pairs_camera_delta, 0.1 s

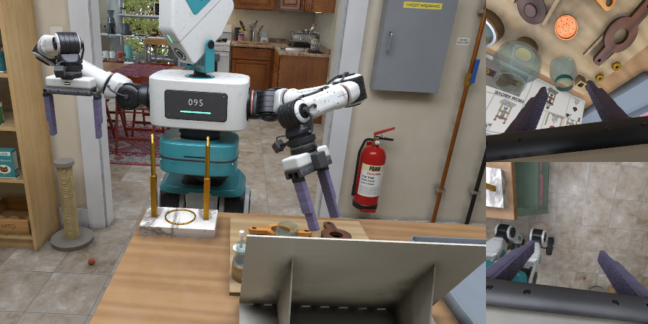R -504 -89 1219, -5 93 36, -100 -7 4, 128. L 192 135 958, 29 96 5, 68 -24 69, 80. Base. Camera 608, 5 -93 -36

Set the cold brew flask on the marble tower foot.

R: position x=+0 y=+0 z=+0 | L: position x=+3 y=+18 z=-7 rotation rx=-2.6 ry=+2.8 rz=-0.8 | base forward=+0 left=+0 turn_left=+0.0
